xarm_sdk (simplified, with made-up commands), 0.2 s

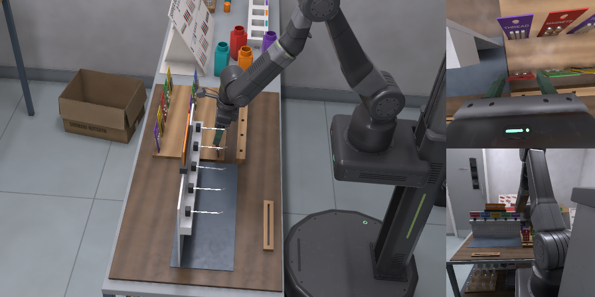R 562 39 104, 19 0 -98, 1 -100 0, 67. Base. Camera 491 1485 1375, 3 -73 -68, -100 -7 4
arm.set_servo_cartesian([562.2, 39.4, 104.0, 179.9, -10.9, 0.7])
arm.set_gripper_position(520)
base.move(0.0, 0.0, 0.0)

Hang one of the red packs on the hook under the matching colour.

arm.set_servo_cartesian([562.6, 39.2, 104.0, 180.3, -10.8, 0.6])
arm.set_gripper_position(396)
